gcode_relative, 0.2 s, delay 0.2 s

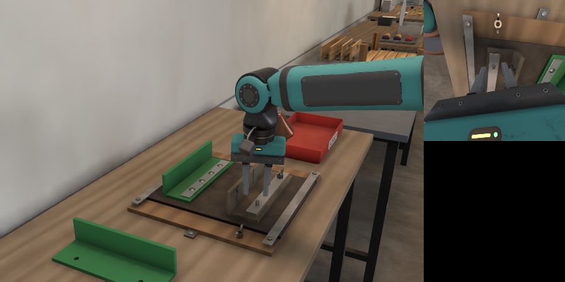R 541 -48 925, 0 1 -100, 90 43 0, 32. Camera 149 714 1402, 51 -76 -39, -83 -56 1

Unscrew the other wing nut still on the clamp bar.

G91 G1 X5.0 Y-46.2 Z-1.3 A-0.2 B-0.1 C-5.0 S31.9
